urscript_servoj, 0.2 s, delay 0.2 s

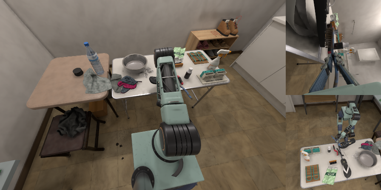R joints 6 75 -7 122 39 -88 100, 487 -283 48, 64 -75 -18, 20 -6 98, 9. Torso joints 306. Base. Camera -10 124 730, 55 -9 -83, -16 -99 0
servoj([0.1025, 1.3117, -0.1299, 2.1361, 0.6740, -1.5431, 1.7529])
rq_move(238)
set_torso([0.306])
set_base([0.000, 0.000, 0.0000])

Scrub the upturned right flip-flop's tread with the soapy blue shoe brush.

servoj([-0.0107, 1.0455, -0.0356, 2.3416, 0.8257, -1.5254, 1.6550])
rq_move(255)
